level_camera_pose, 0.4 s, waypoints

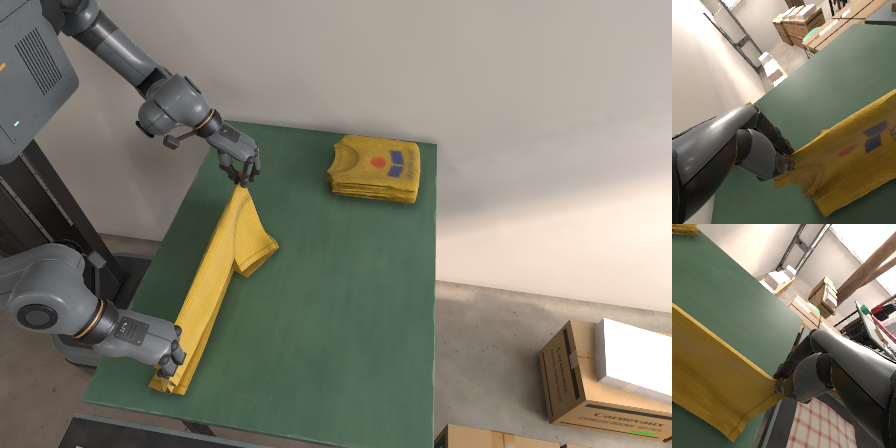R -270 701 282, -2 100 0, 99 2 -14, 0, tips 16 38 124, 24 50 125, 6 50 126, -13 48 121. L -202 701 693, -3 100 -1, -99 -3 12, 0, tips 17 -36 124, 24 -51 125, 6 -52 125, -13 -48 121. Base. Camera 858, 1 78 63, 100 -2 0
R433675321498600500599502486000t500500500i500500500m500500500r500500500 L450675423497600499401497512000t500500500i500500500m500500500r500500500 B500500500

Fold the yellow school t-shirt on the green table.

R426672321494600501599506486000t508542476i498474486m500484491r499501500 L443672424492600500401493512000t507458476i498527486m500514492r500501500
